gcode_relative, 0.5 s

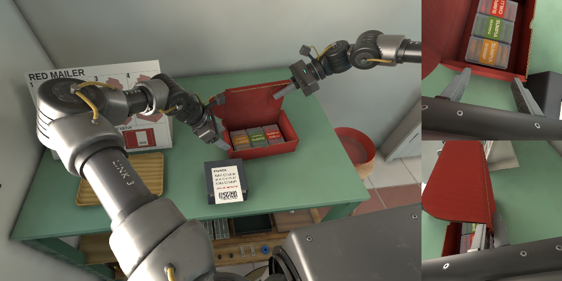R 642 -45 154, 1 85 -53, 100 1 4, 8. L 563 152 71, 0 -56 -83, -100 0 0, 70. Base. Camera 58 261 706, 62 -8 -78, -18 -98 -4

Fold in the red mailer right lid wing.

T1 G91 G1 X-17.9 Y-0.4 Z-0.4 A0.0 B0.1 C0.0 S52.2
T2 G91 G1 X2.6 Y2.3 Z19.6 A0.2 B-0.1 C-0.3 S70.3
